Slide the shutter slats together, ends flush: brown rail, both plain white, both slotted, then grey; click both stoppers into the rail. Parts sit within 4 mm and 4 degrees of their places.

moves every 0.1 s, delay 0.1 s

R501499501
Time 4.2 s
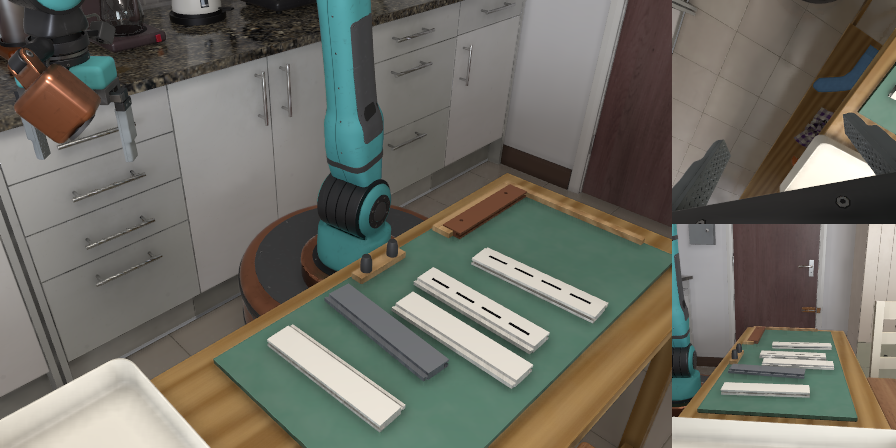C533 R414593436500600500600500493110

R506500500498499500500
R514503500496496500500
R530507499493494501500
R546512498491491501460
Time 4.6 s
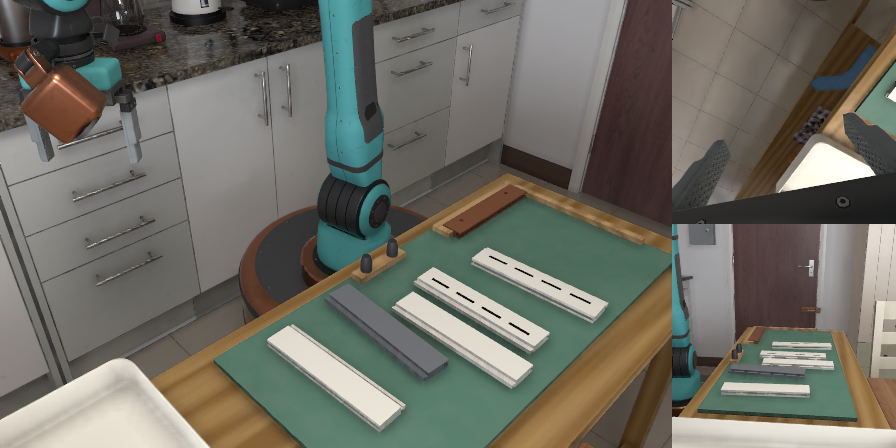C533 R417594435500600498600500495110

R558516496490490500460
R564518496489489499461
R565520495489490499500
R565519496489490499500
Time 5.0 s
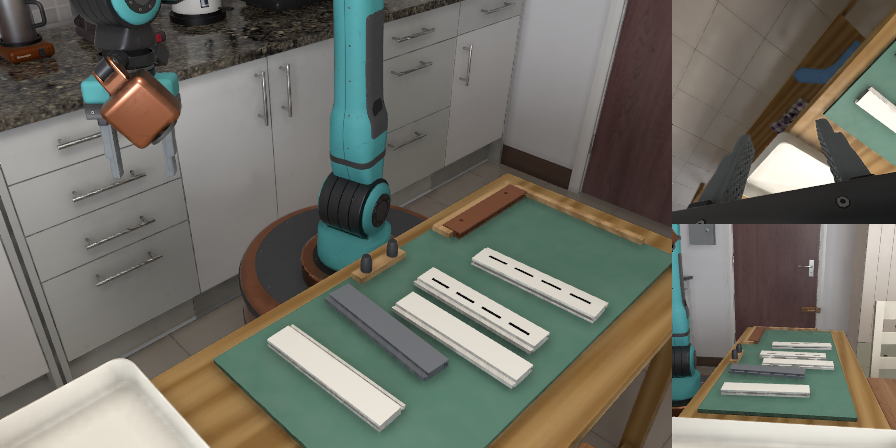C533 R436600434501599486600500507060

R565519496489490498500
R565519496489489498500
R566520496489489497500
R566520496489489497500
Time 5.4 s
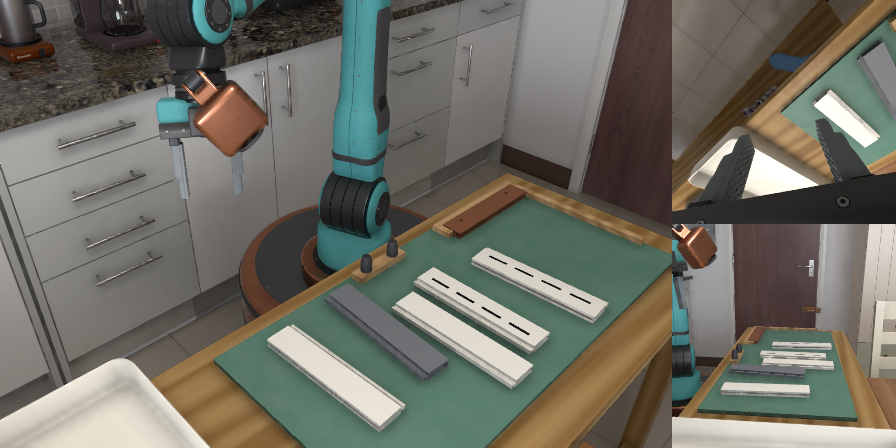C533 R458607432504597474598501519060

R565520496489490497500
R565519496489490496500
R565519495489490496500
R565519496489489495500
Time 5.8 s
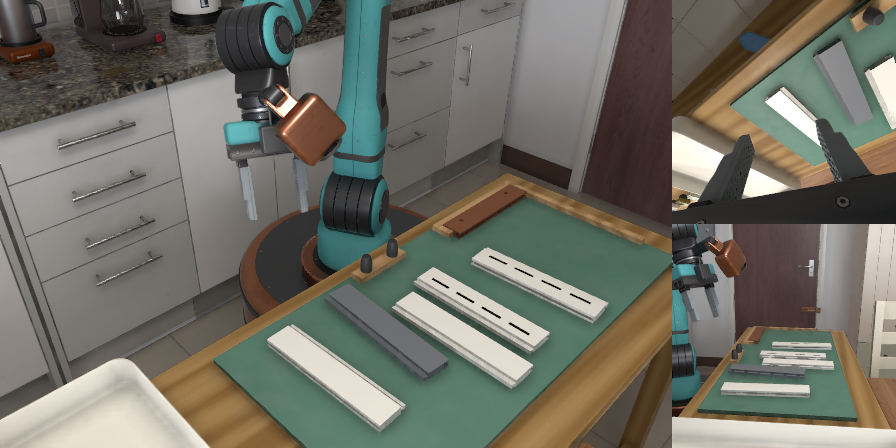C533 R483615430512592462595501532060

R565520496490489495500
R565520496490489495500
R565520496490489495500
R565520496490489494500
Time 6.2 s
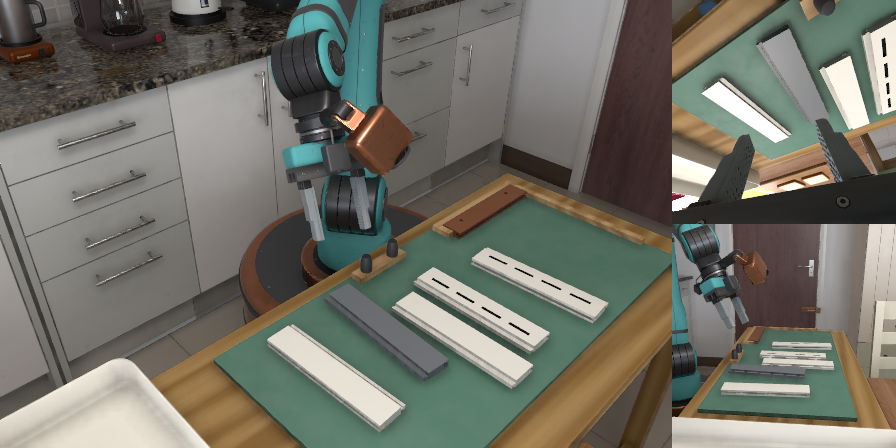C533 R502621429521587455591501542060

R564519496490489494500
R564519496490490493500
R564520496490490493500
R565522496491489493500
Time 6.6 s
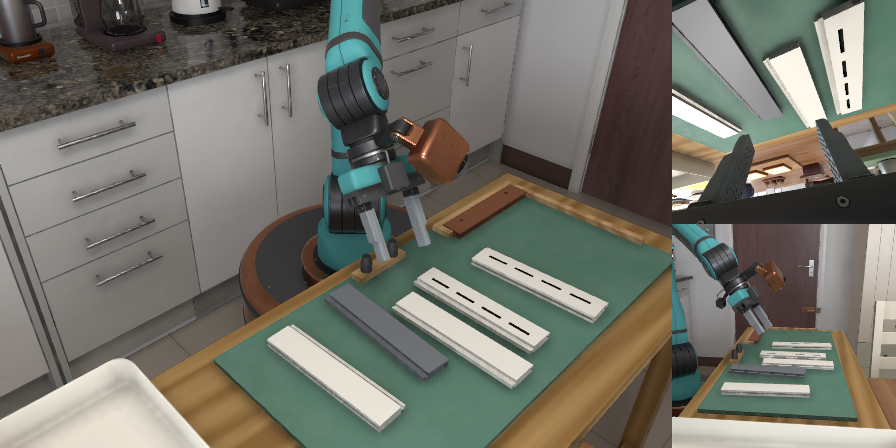C533 R524628427532579448585500553060

R563524496491489493500
R560525497491489493500
R549522497492490493500
R536516498493491494500
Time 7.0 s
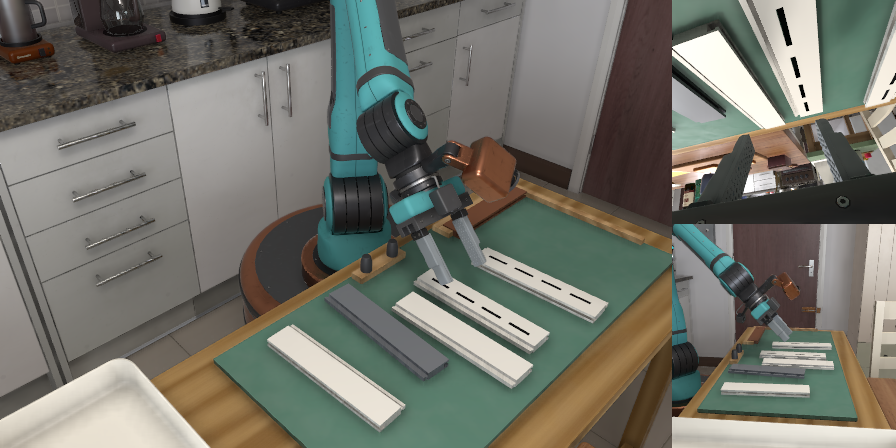C533 R545637426544571445577501563060

R521509499495494495500
hold
hold
hold
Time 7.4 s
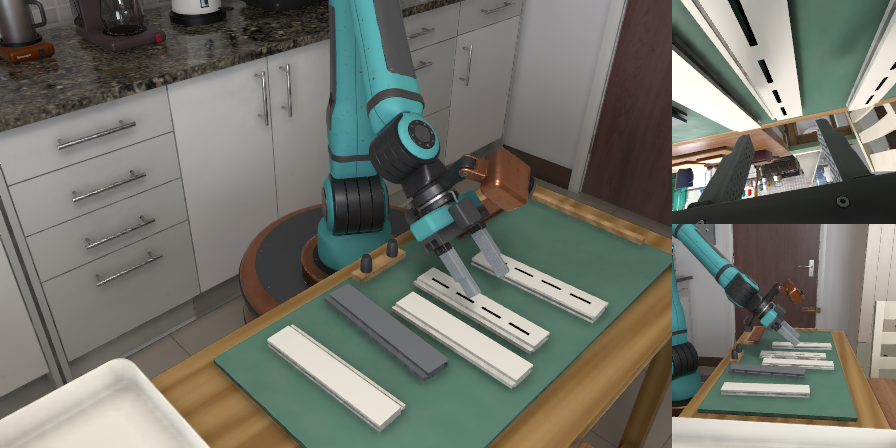C533 R553641426551565445573501568060

R500499500
hold
hold
R500498501500499500500
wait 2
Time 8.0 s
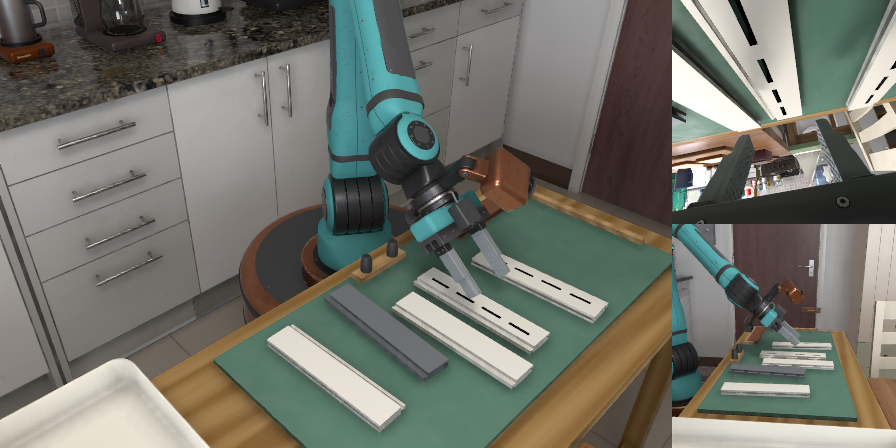C533 R553641425552565445573500569060

hold
R500507501500501500500
R500516501
R500525501
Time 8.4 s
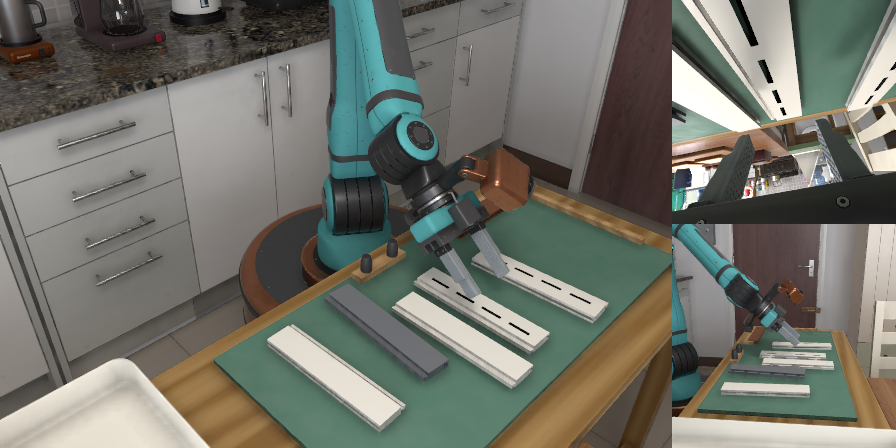C533 R553642426552565445573500569060

R500527500
R500524501
R500518501
R499510501
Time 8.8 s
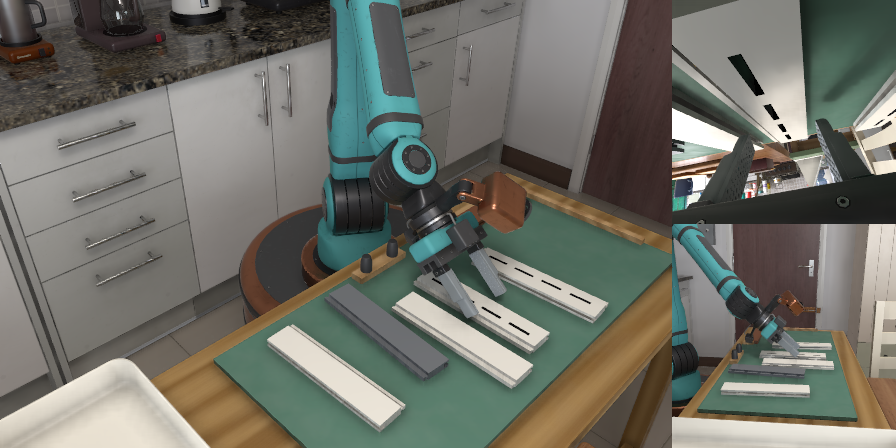C533 R553651425552565445573500568060

R499505501
hold
hold
hold
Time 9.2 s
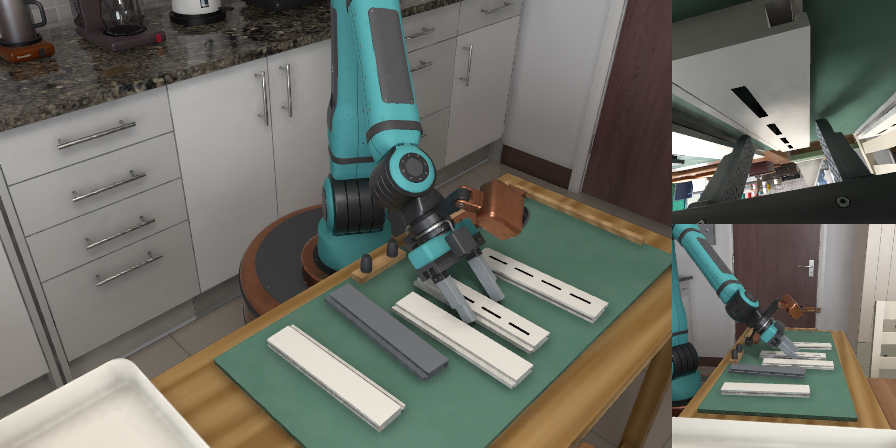C533 R553653426552565445573500568060

R500499500500500500481
hold
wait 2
R500498501
R500492501500501500500
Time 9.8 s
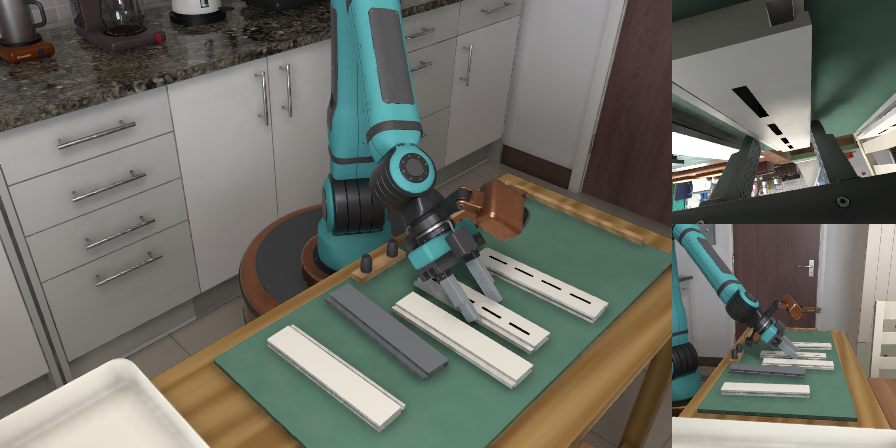C533 R553653425552565445573500568048

R499486500501502500500
R497478494502508501500
R493475487503514502500
R491476480503518503500
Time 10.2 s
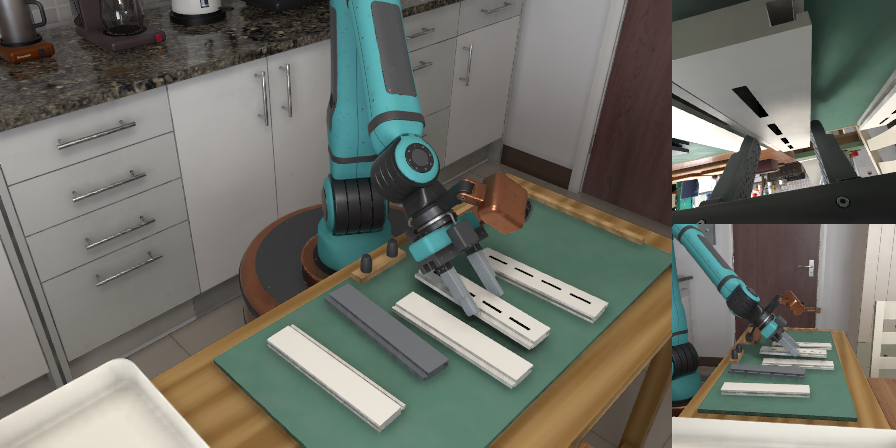C533 R552649424548567443576499565048

R489480476503519503500
R488487475503519502500
R488492475503519501500
R489495477502518501500
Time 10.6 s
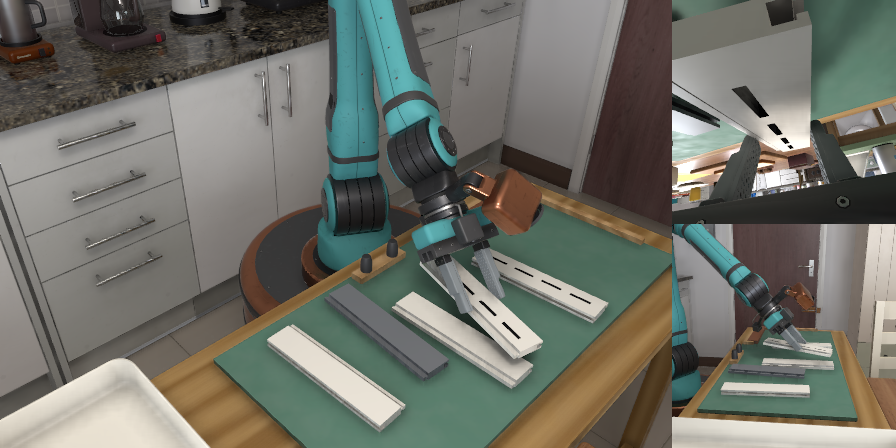C533 R548643416533571437589500546048

R489497478501518501500
R489498478500517501500
R489498479500517500500
R489499478500517500500
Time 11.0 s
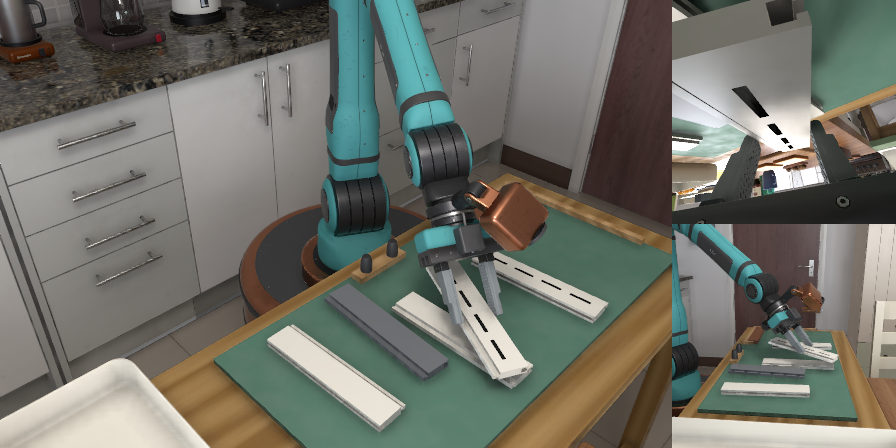C533 R545642408518572433596500527048

R489498478499518500500
R488498475499519500500
R486498474499521500500
R485498471498522500500
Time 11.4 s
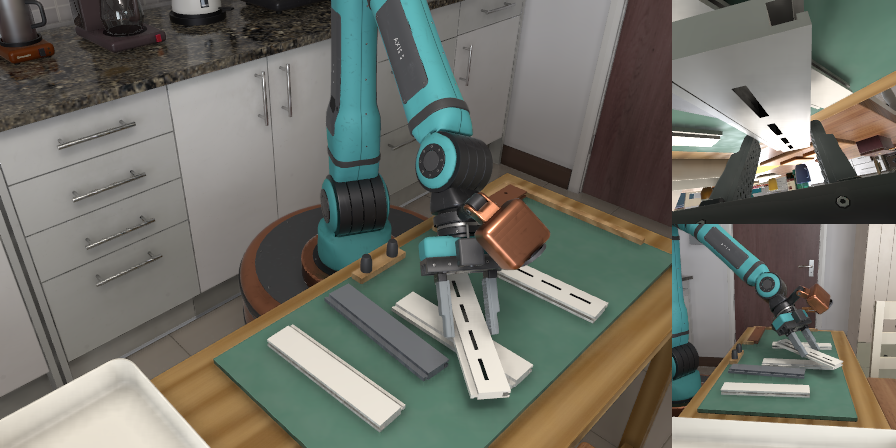C533 R541642400504572431600500506048

R484498471498523501500
R485498470497523501500
R485498471497524501500
R485498471497524501500
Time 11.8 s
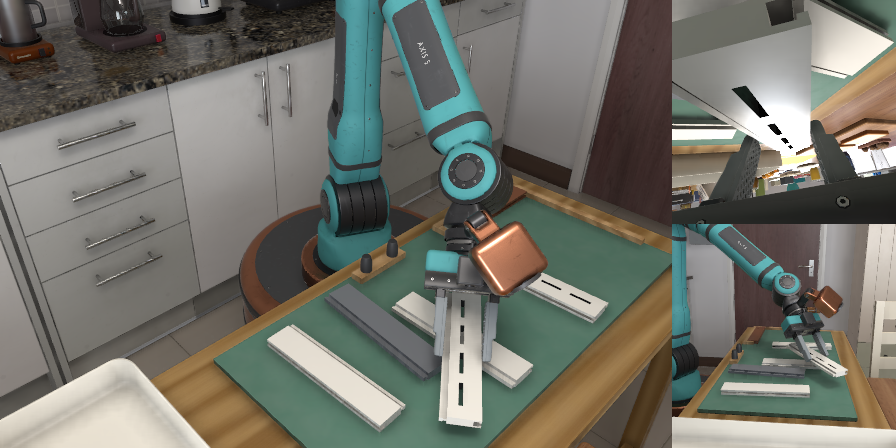C533 R536642389485571431598500479048

R485497471497523501500
R485499471498523501500
R485501472498523501500
R486508473497523502500
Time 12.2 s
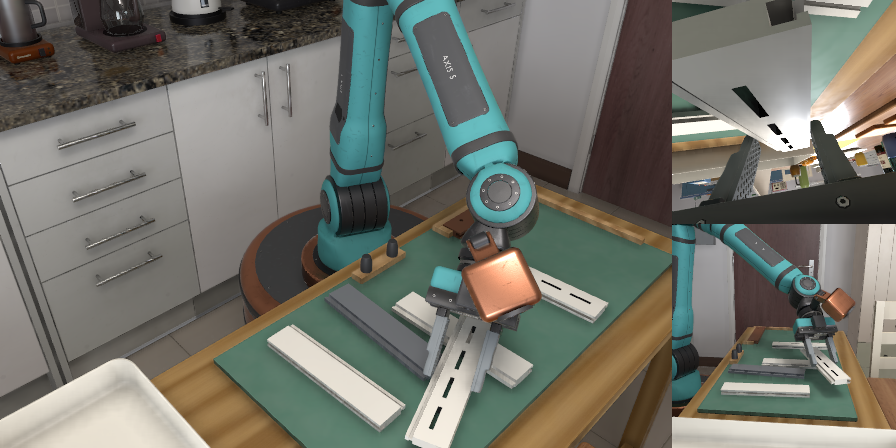C533 R531642379466569436588500453048

R487515476497523502500
R490520482498520502500
R493522488498515502500
R496519495499509502500
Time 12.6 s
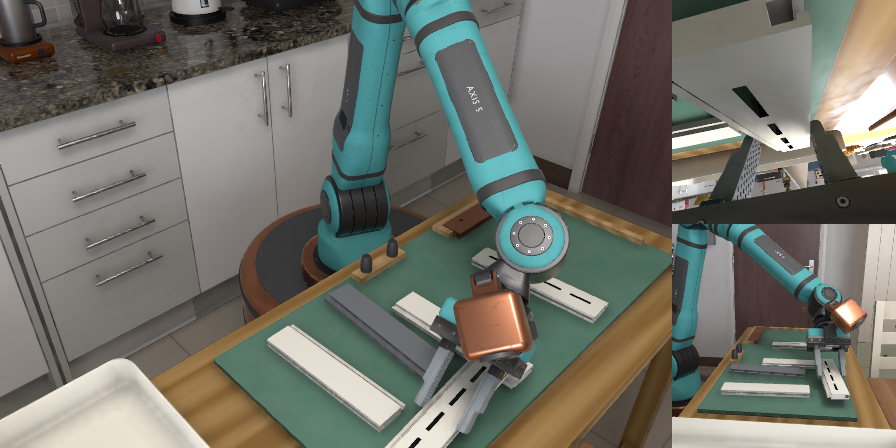C533 R527649370448566446572500430048

R498513499
R499507500
R499502501500500499513
hold
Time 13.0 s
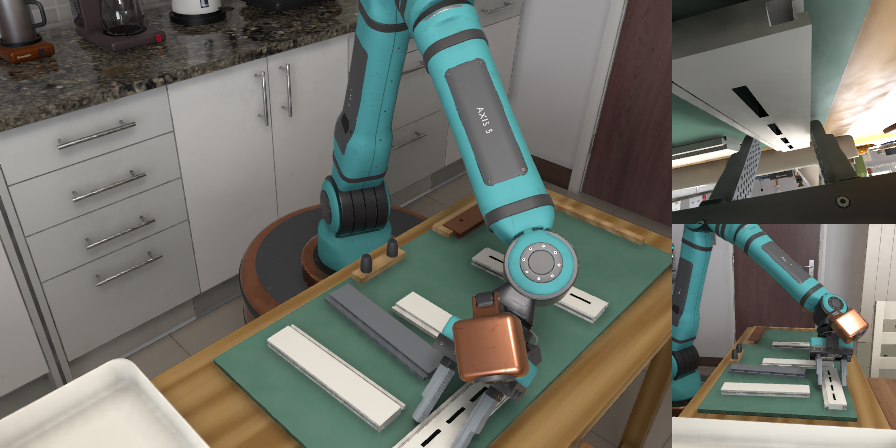C533 R527653370445565448569500428049

hold
R500500501500500500500
R500499501
hold
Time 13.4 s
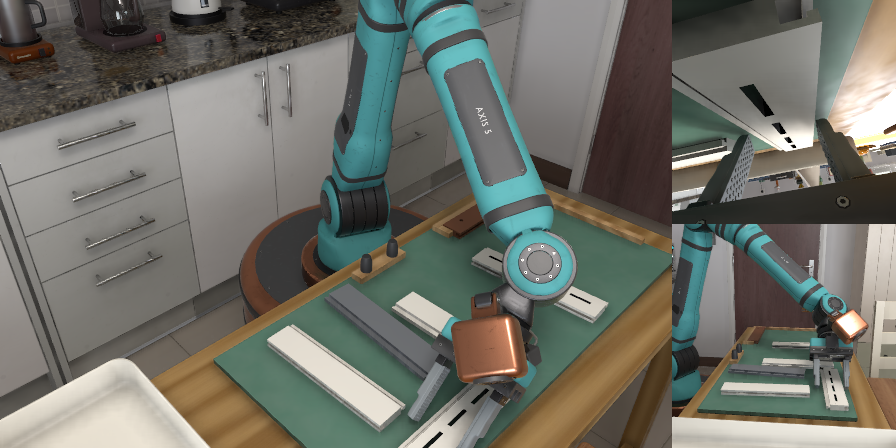C533 R527653370445565448569500428061

hold
hold
hold
R498498501
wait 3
R499494501
R500490502
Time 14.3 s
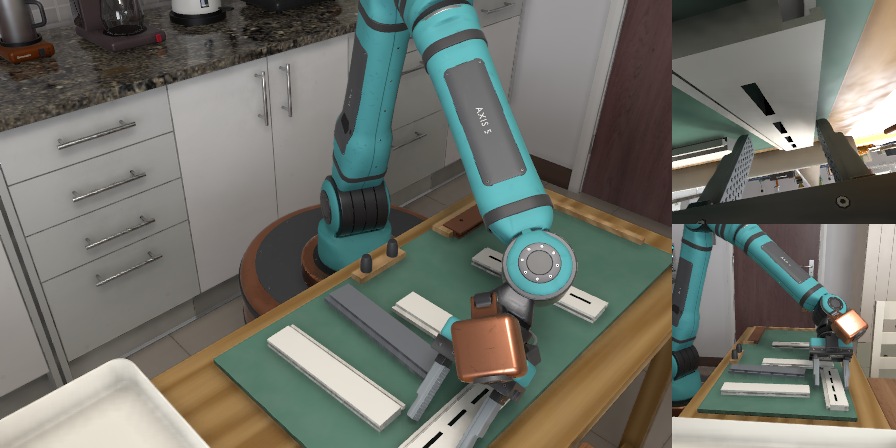C533 R526653370445565448569500428061

R503484506500495500500
R508481512501490499500
R515476522501483499500
R521473531501479499507
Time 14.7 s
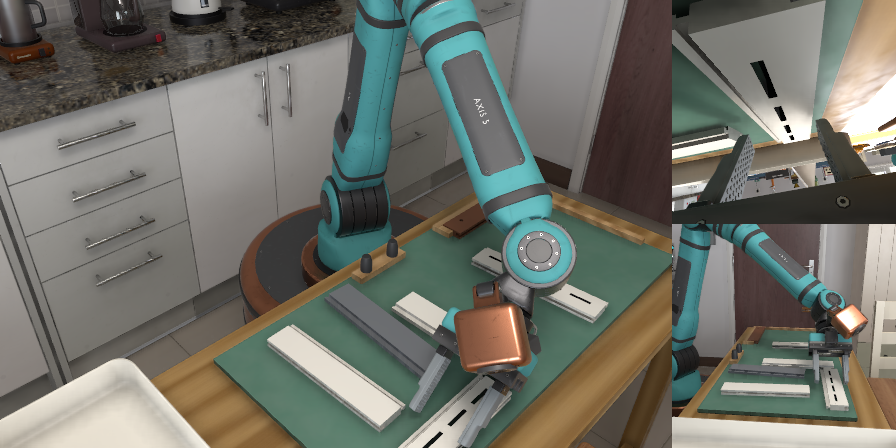C533 R527649371448566446572500431061

R525475537501477499500
R527480540501476499500
R527488540502476498500
R528493540502476498500
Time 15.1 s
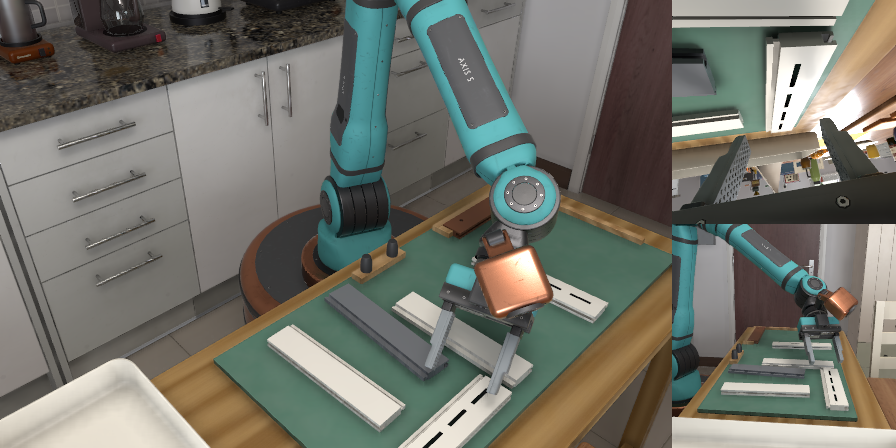C533 R535641382464567435587501452068

R528497540502476499500
R528499541501476499500
R527499541501476499500
R527499541501476499500
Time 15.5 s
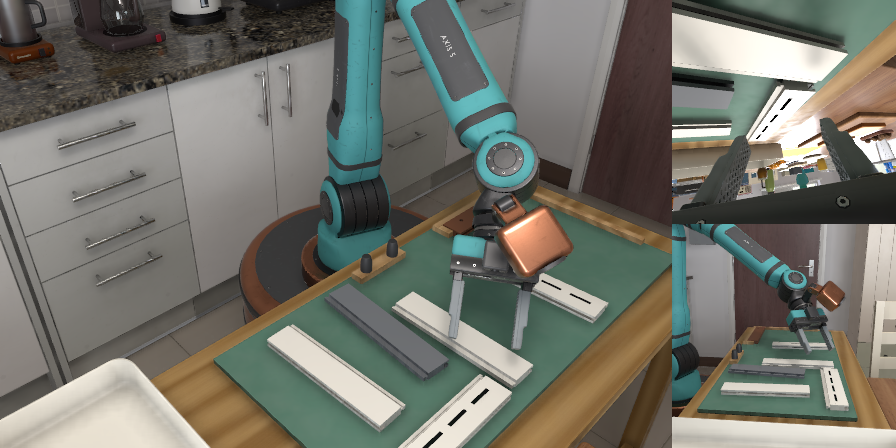C533 R545639396484568429598501478068

R528499541502476499500
R529500541502476500500
R529499540501476499500
R528499540501476499500
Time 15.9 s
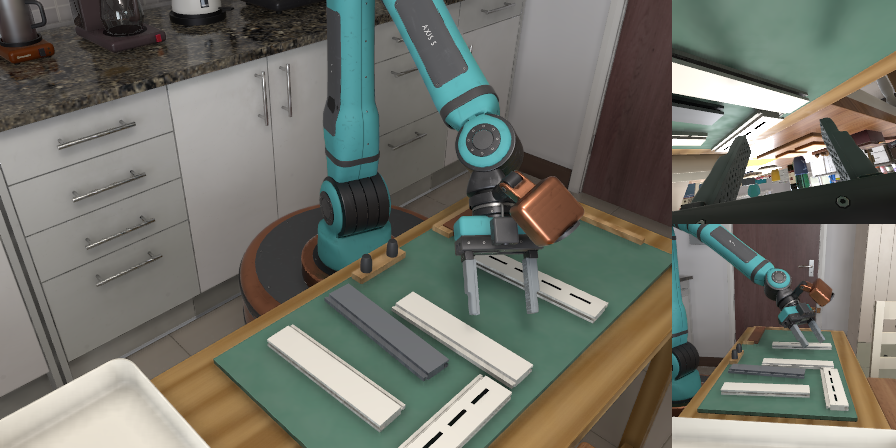C533 R555639410504569428600501507068

R526499539501477499500
R525499537501479500500
R525500535500480500500
R524501534500480499500
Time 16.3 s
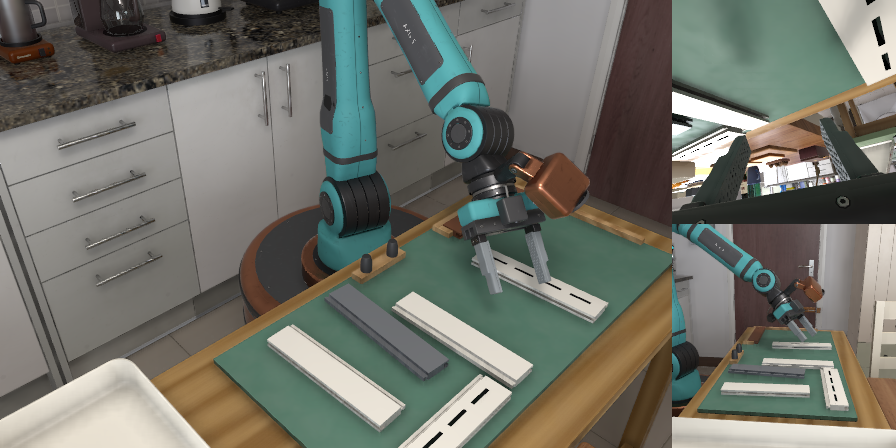C533 R564639423524570432594500533068

R523503533499480499500
R522505532499481498500
R521505530498482498500
R518506526499482497500
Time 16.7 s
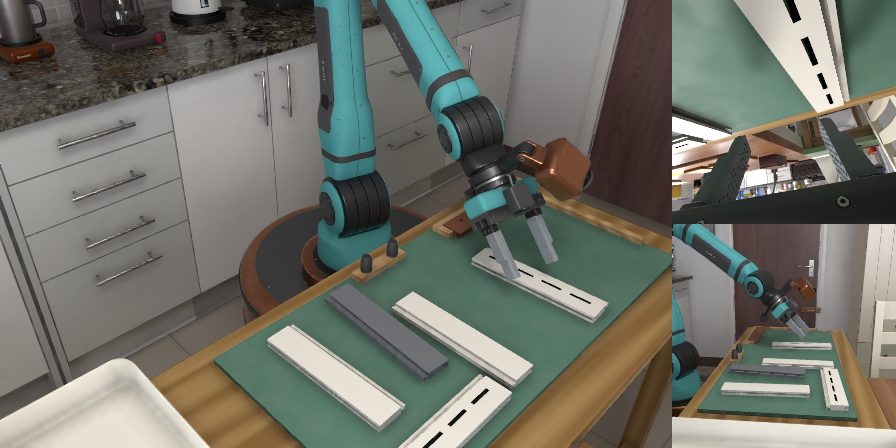C533 R571640435539569439584501554068

R514504521498483497500
R510502514498486497500
hold
R502499503499496499500
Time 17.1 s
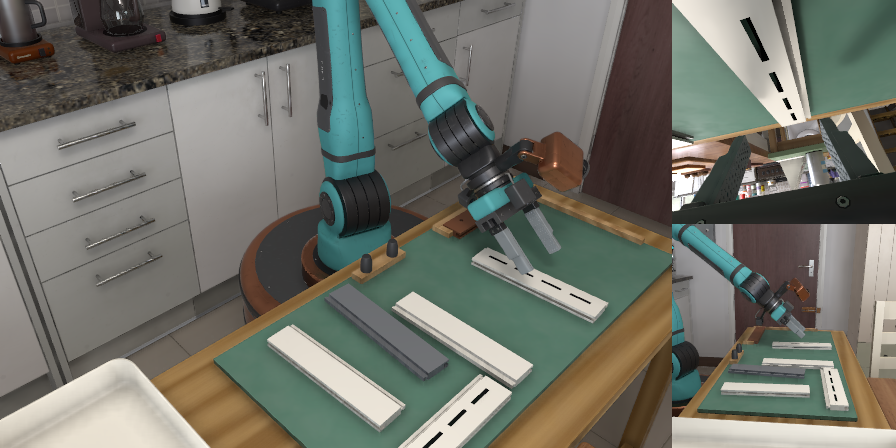C533 R577642443553566447571500570068

hold
hold
hold
R501506500
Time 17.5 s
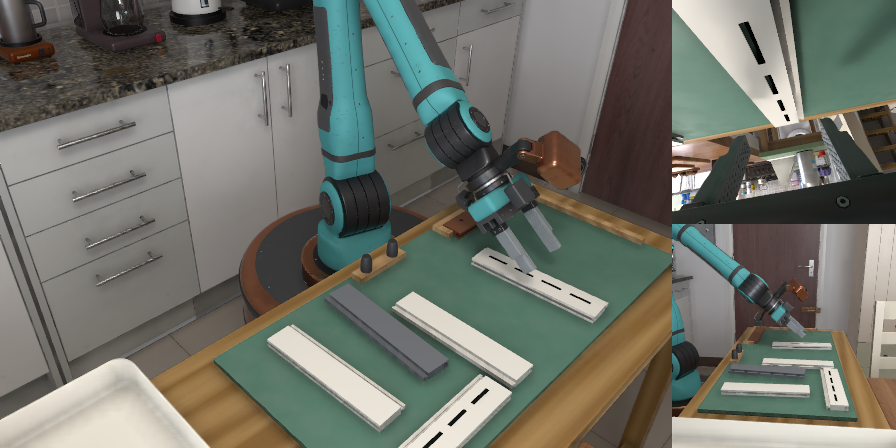C533 R577642443554565447570500572068

R501513500
R502521500
R501523500
R500521501
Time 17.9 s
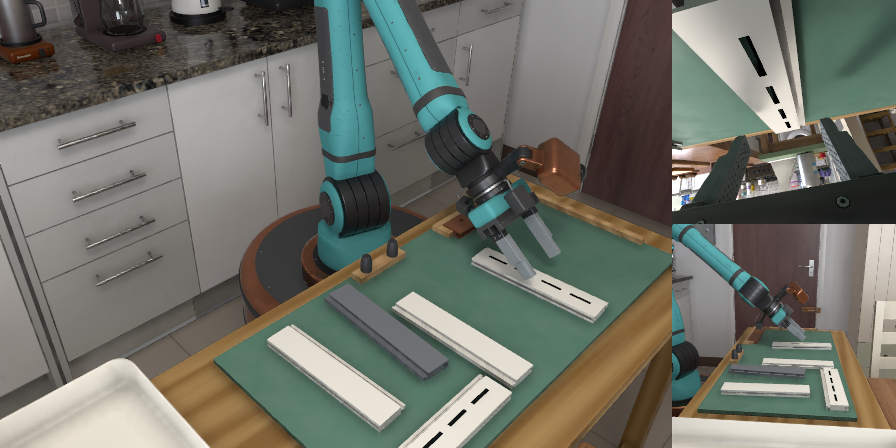C533 R578646442554565447570500572068

R500515501500500501500
R500508501
R500504501
hold
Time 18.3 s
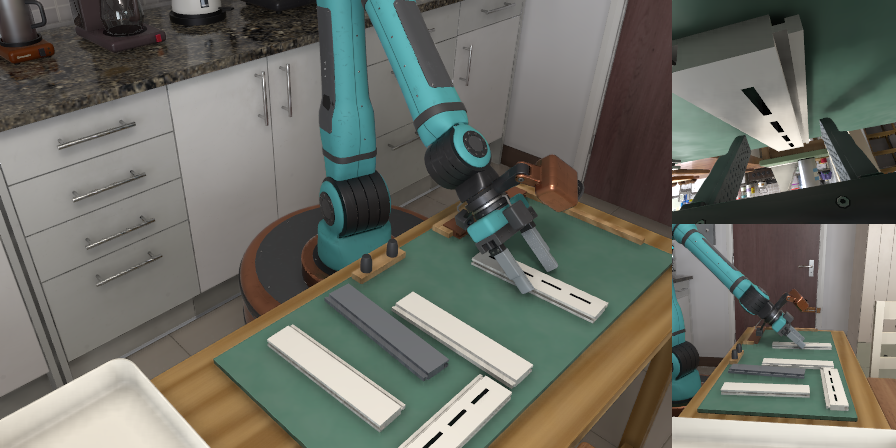C533 R578652443554566447570500572068

hold
hold
R500499501500500500474
hold
hold
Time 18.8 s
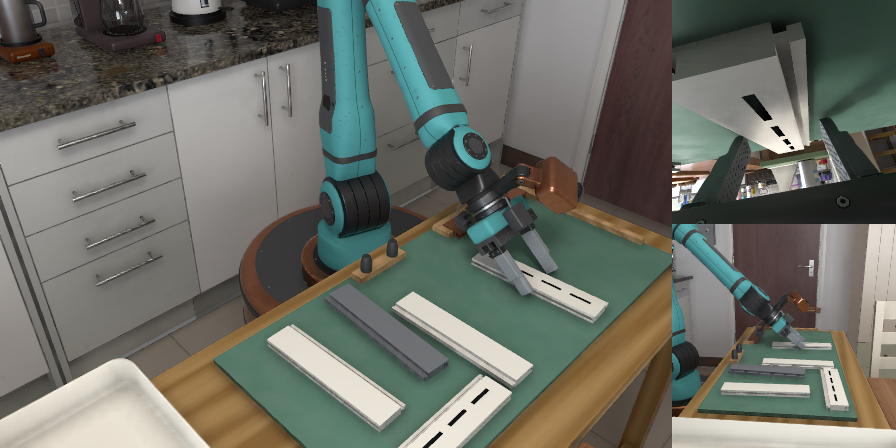C533 R578653443554566448570500572064

hold
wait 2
R499497500500499500500
R499492500
R499487500500495500500
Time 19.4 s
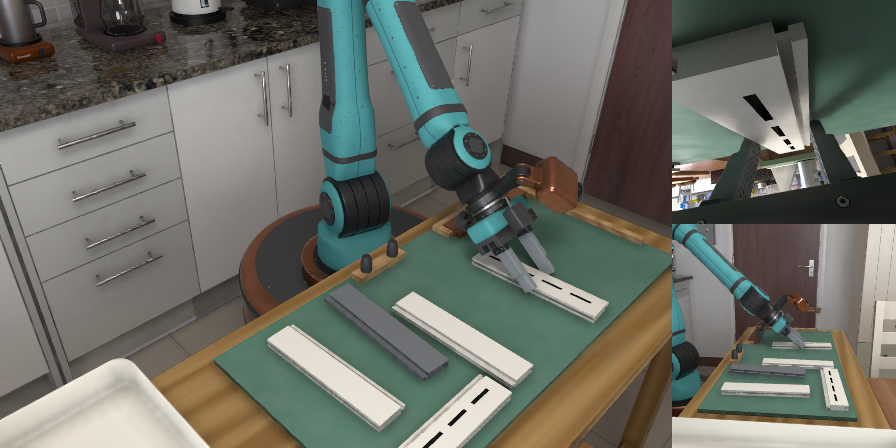C533 R578653442554566448569500572048

R499482500500489499500
R497481499500483499500
R496484498500480500500
R495490498500478500500
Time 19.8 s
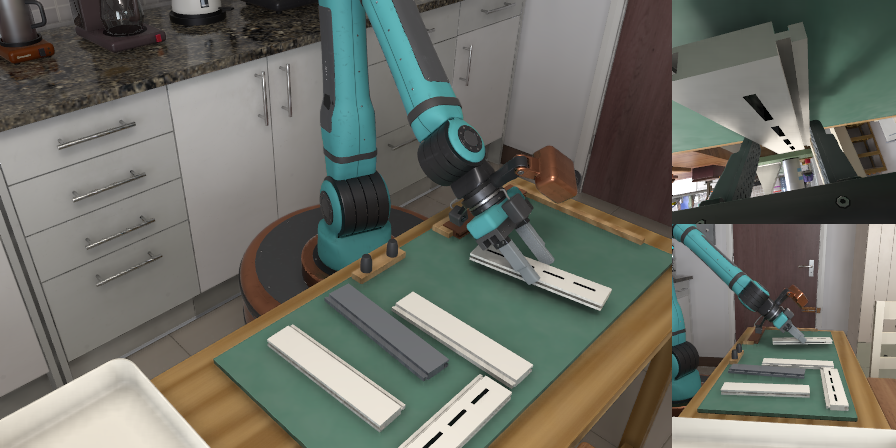C533 R577647442561566456559500581048

R495495497500478500500
R495498497500477500500
R495498497500478500500
R495499497500477500500
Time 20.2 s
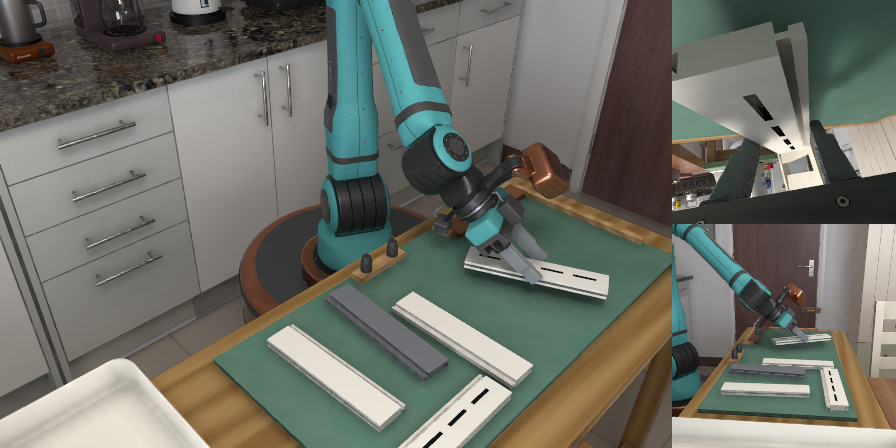C533 R576646441570566473535500594048

R495499497500477500500
R494499497501477500500
R494499497501478500500
R494499498500478500500
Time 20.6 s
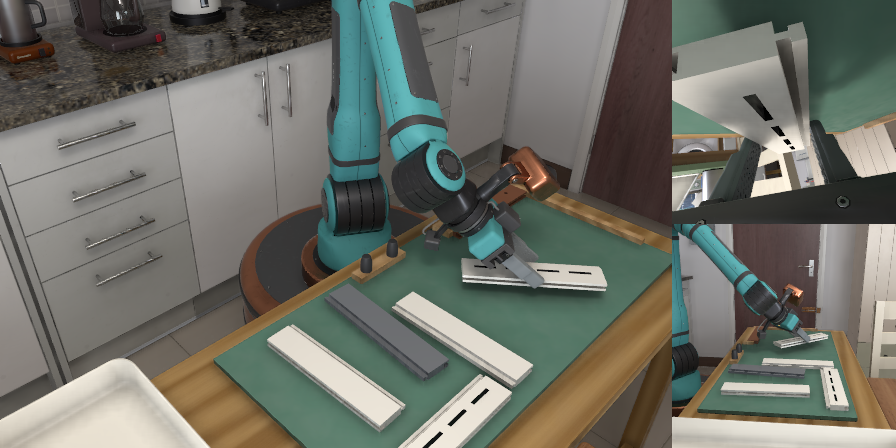C533 R574646440575566493509500600048

R495499498500478500500
R495502498500477500500
R495506498501477500500
R496512498500479500500
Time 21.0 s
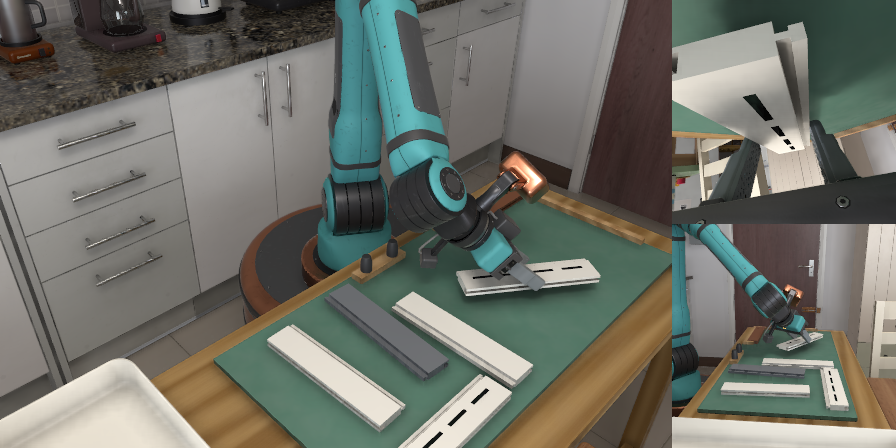C533 R572646439574566513482500598048

R497515499500484500500
R499515500500489500500
R499511501
R500506501
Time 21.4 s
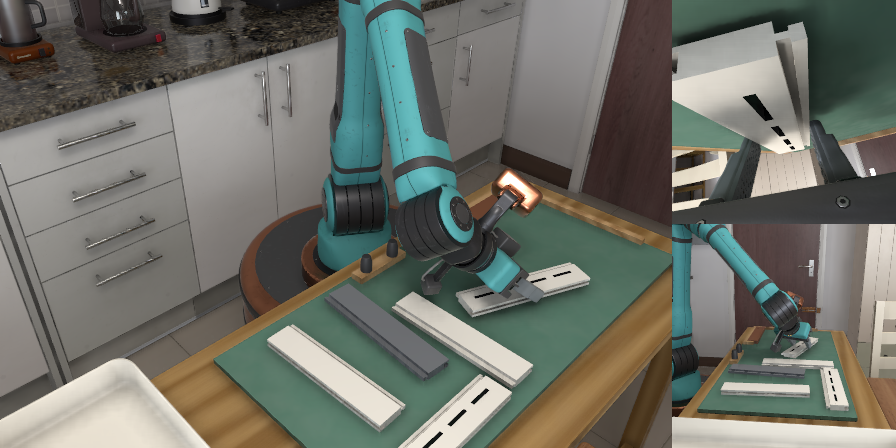C533 R571652438570566527464500593048

R499502501
R500500501500500500515
hold
hold
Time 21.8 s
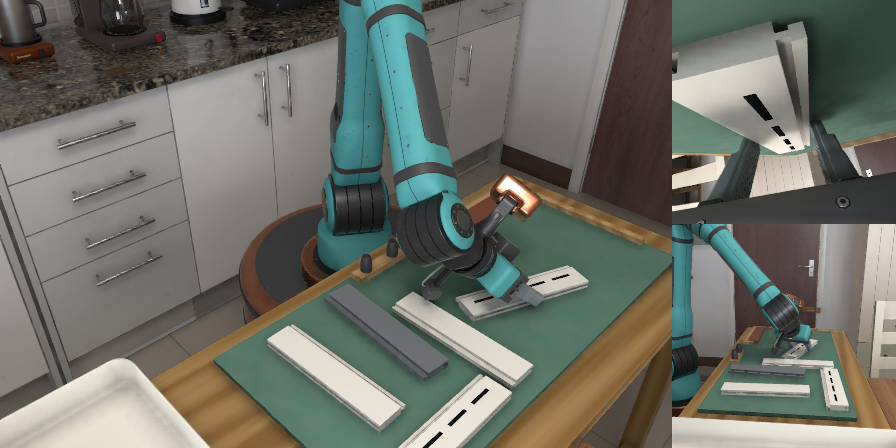C533 R571653438570566528463500593060

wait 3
R499494501
R499490500
R498484500500501500500
R496481498500503500500
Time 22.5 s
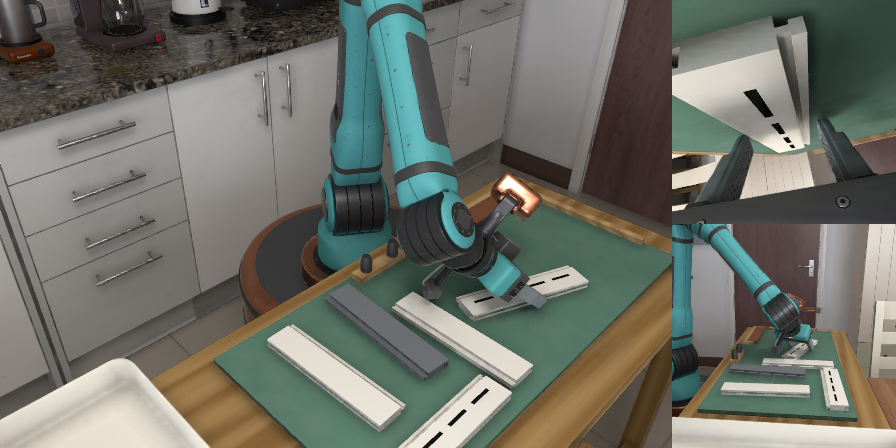C533 R571652438570566528463500593063

R487477491500509499500
R476474483500515499505
R463475474500520499500
R456479468500521500500
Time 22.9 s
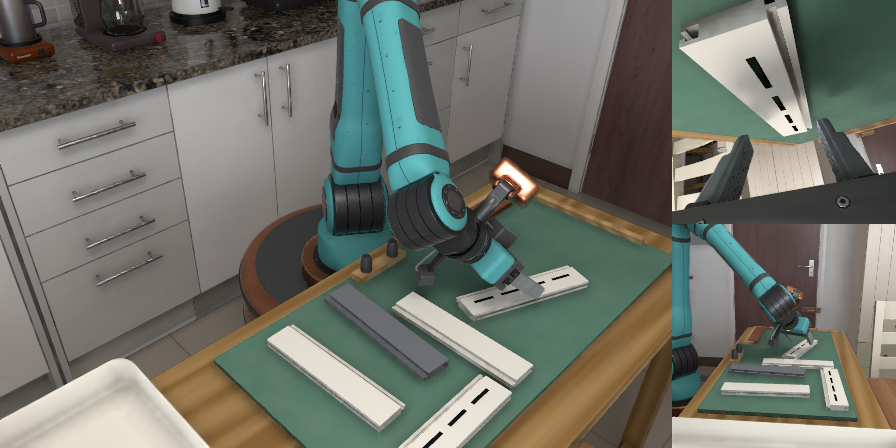C533 R568645435572566522471500596068

R452487465499522500500
R451493463499522500500
R450497464499522499500
R450499464500522500500
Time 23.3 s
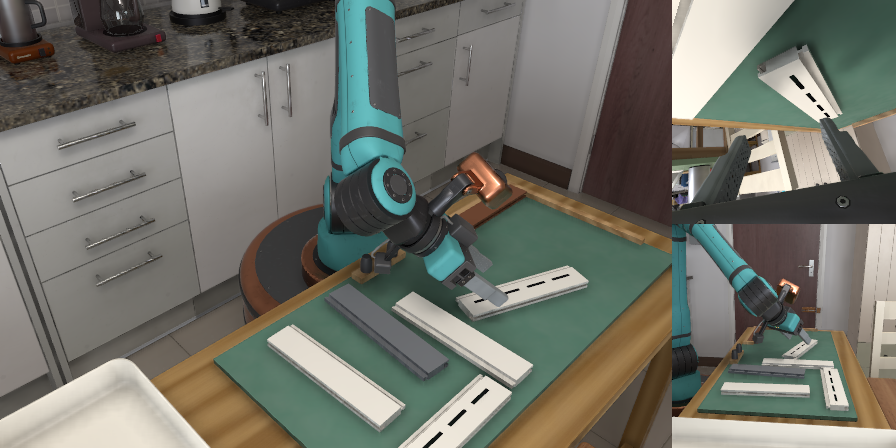C533 R552639424576565503496500600068

R450500464500523500500
R450500464500523500500
R450500463499523500500
R450500463499523500500
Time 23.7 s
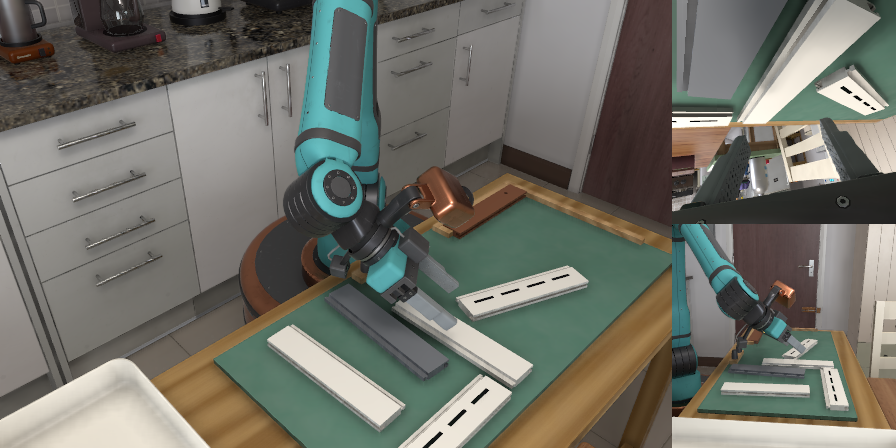C533 R535639411574565483523499597068

R450501463499523500500
R450502464499523500500
R452505466499522500500
R456507469499522500500
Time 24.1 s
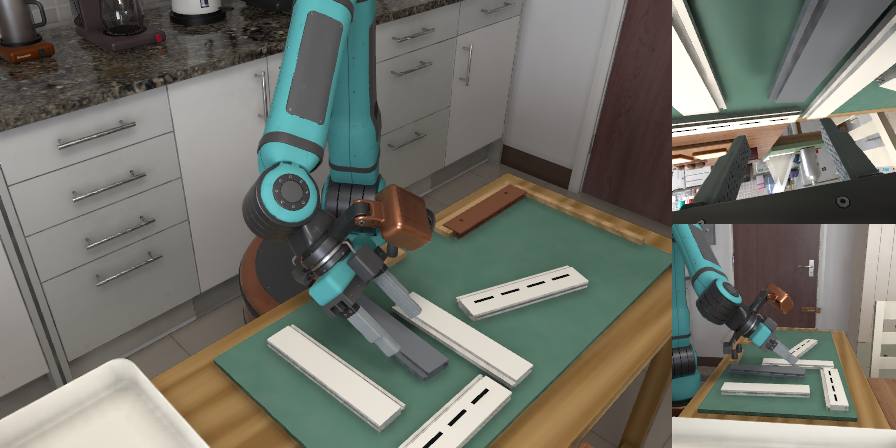C533 R518640398568564464548499588068

R465507475499520500500
R476505483499517501500
R487502491499511501500
hold
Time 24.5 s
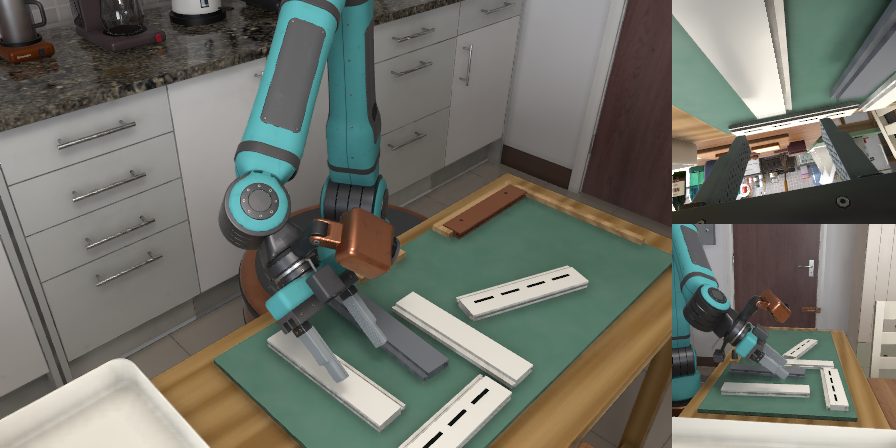C533 R505642389558563449567500574068

hold
hold
R501500501500500500500
hold
hold
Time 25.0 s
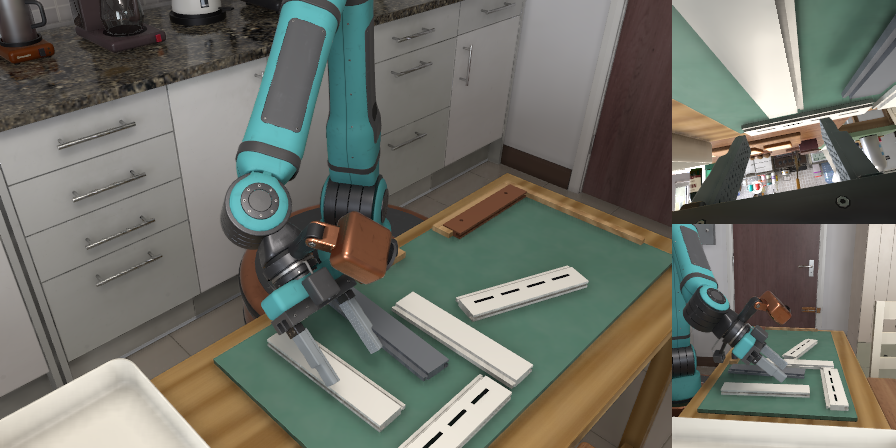C533 R503642388555564445570500571068

R501499501
R502499501
hold
hold
hold
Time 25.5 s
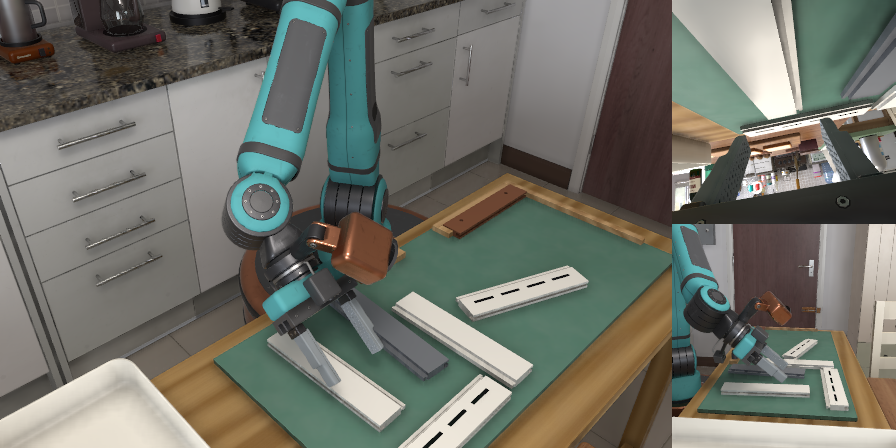C533 R504643388555564446570500571068

R500506501
R500513501
R501521501
R501523500
